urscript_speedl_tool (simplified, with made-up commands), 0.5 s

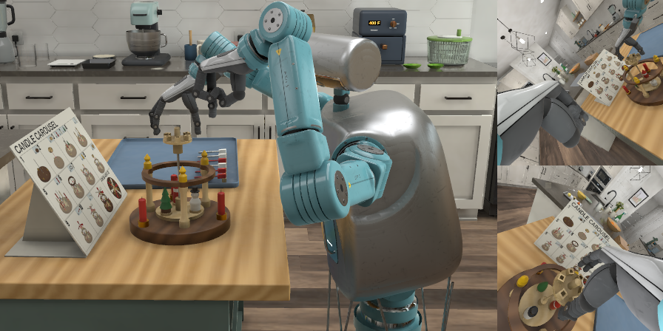R -178 372 1506, -1 100 -2, -100 0 2, 86, tips 15 -4 124, 24 97 125, 6 97 125. L -67 246 1129, -23 97 12, 86 26 -43, 0, tips 21 -44 80, 17 -47 124, 6 -43 74. Base. Camera 626, 0 30 96, 100 0 0

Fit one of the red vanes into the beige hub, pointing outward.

right: speedl(in_tool([0.000, -0.001, -0.034, 0.00, 0.00, 0.00]), a=5)
right: rq_move(26)
right: set_thumb([0.000, 0.000, 0.000])
right: set_index([0.000, 0.000, 0.000])
right: set_middle([0.000, 0.000, 0.000])
left: speedl(in_tool([0.000, 0.000, 0.000, 0.00, 0.00, 0.00]), a=5)
left: rq_move(255)
left: set_thumb([0.000, 0.000, 0.000])
left: set_index([0.000, 0.000, 0.000])
left: set_middle([0.000, 0.000, 0.000])
set_base([0.000, 0.000, 0.000])
